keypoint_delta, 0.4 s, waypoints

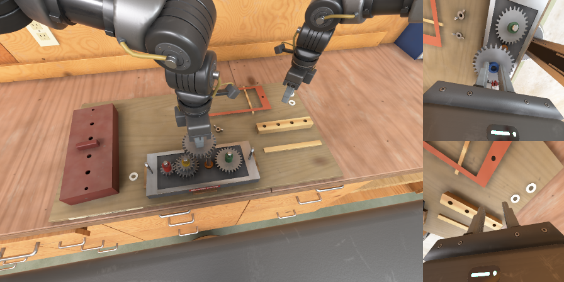R 266 469 497, 0 100 0, 56 1 83, 38. L -34 414 279, 0 100 0, 17 1 -99, 21. Base. Head -9 57. Camera 568, 0 84 55, 100 0 0

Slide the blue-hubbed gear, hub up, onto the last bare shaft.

R549537537501501500501500500 L524501477496500519504500478 B500500500
